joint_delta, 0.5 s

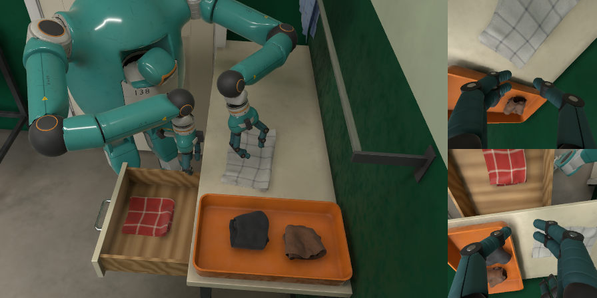R joints 82 44 -69 110 82 -84 -52, 407 -46 918, 4 10 -99, -69 72 5, 36, tips 0 -27 146, 12 26 147, -12 26 147. L joints 81 43 -66 105 64 -102 -28, 479 125 936, 26 21 -94, 20 94 27, 36, tips 0 27 145, 12 -26 147, -12 -26 146. Torso joints 482. Base. Camera 1016 -468 1760, -51 46 -72, 63 78 4

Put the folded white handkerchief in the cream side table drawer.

R515457495489493493534499t500500500i500500500m500500500 L505538492510541524550500t500500500i500500500m500500500 B500500500
